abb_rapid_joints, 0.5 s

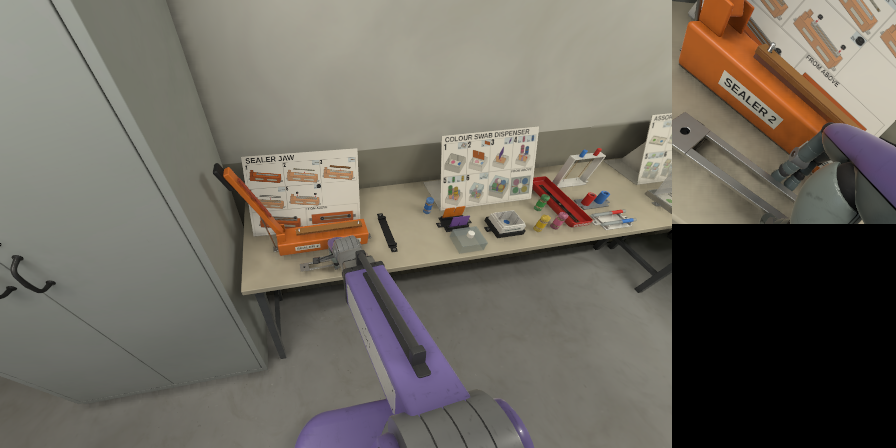R joints -5 71 21 -5 -34 7, 634 56 24, 0 0 -100, 100 0 0, 30, tips 15 23 122, 24 67 123, 6 68 123, -8 31 78, -18 32 70. Torso joints 688. Base. Head -10 47. Camera 34 157 867, 67 -12 -73, -17 -98 0
MoveAbsJ [-4.7,71.0,21.0,-4.6,-34.2,7.4], vmax, fine, tool0;
g_MoveTo 29.6;
Set_thumb [15.0,23.0,122.0];
Set_index [23.7,66.8,123.4];
Set_middle [6.0,68.3,122.9];
Set_ring [-8.4,31.4,78.1];
Set_little [-18.3,32.3,70.3];
Set_torso [687.7];
Set_base [0.0,0.0,0.0];
Set_head [-10.0,47.1];

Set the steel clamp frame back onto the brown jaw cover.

MoveAbsJ [-4.7,72.6,16.7,-4.3,-35.8,7.1], vmax, fine, tool0;
g_MoveTo 12.1;
Set_thumb [17.0,46.5,114.8];
Set_index [22.6,56.1,120.2];
Set_middle [5.8,56.5,118.9];
Set_ring [-8.2,29.7,71.6];
Set_little [-16.1,30.3,62.4];
